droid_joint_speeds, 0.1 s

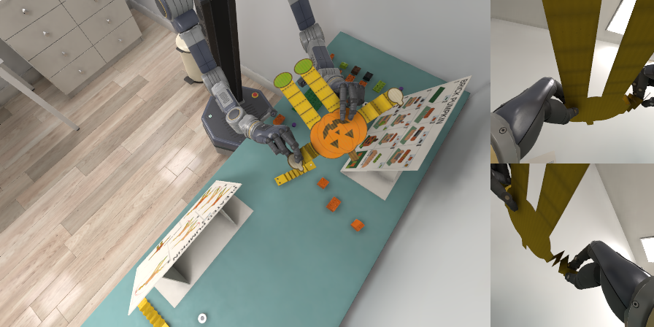R joints -10 36 15 73 101 -20 -115, 736 -137 313, 97 13 -22, 19 22 96, 0, tips 14 37 125, 23 50 126, 8 53 125, -10 43 56, -22 42 51. L joints 17 41 -43 72 30 18 4, 703 40 336, 88 -47 -10, -13 -4 -99, 0, tips 14 -41 124, 25 -50 125, 5 -53 125, -9 -41 58, -20 -38 54. Torso joints 555. Base. Camera 910 -362 920, -35 14 -93, 47 88 -4

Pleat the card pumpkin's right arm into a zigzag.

[-0.41, 0.00, 0.59, -0.04, 0.72, 0.11, -0.46, 0.88, 0.008, -0.060, 0.010, -0.005, 0.070, 0.006, 0.001, 0.059, 0.008, 0.001, -0.011, 0.021, -0.005, -0.006, 0.010, 0.00, 0.00, 0.00, 0.00, 0.00, 0.00, 0.00, 1.00, 0.000, 0.000, 0.000, 0.000, 0.000, 0.000, 0.000, 0.000, 0.000, 0.000, 0.000, 0.000, 0.000, 0.000, 0.000, 0.000, 0.000, 0.000, 0.00]
